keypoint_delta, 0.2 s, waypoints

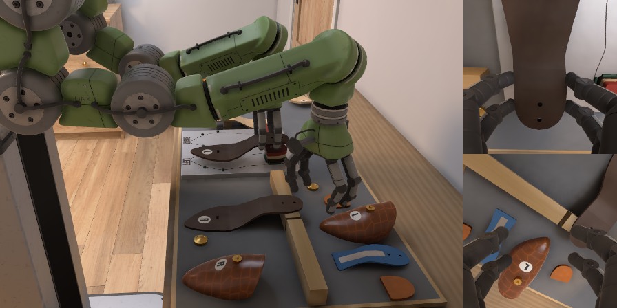R 165 441 659, 0 100 0, -64 0 77, 69, tips 19 -43 147, 18 43 147, -18 43 147, -18 -43 146. L 93 480 963, 5 100 0, -9 0 100, 53, tips 19 34 146, 18 -34 146, -18 -36 146, -18 37 146. Base. Camera 565, 0 48 88, 100 -1 0

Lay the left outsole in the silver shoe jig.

R500500500497500503502500496t500500500m500500500r500500500 L500502500501499485499499515t500487497i500519495m500520496r500480496 B500500500
